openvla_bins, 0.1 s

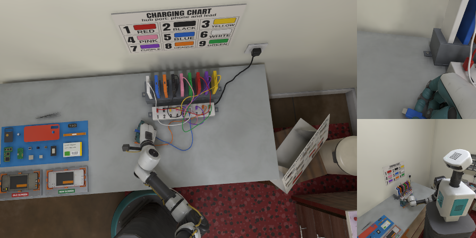R -191 57 1286, -45 0 89, 25 -96 13, 1, tips 19 34 105, 19 58 107, 6 43 70, -10 40 63, -21 39 57. Base. Camera 2091, -1 -17 -99

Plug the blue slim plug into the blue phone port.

128 128 128 128 128 128 0 128 128 128 128 128 128 128 128 128 128 128 127 128 128 128 128 128 128
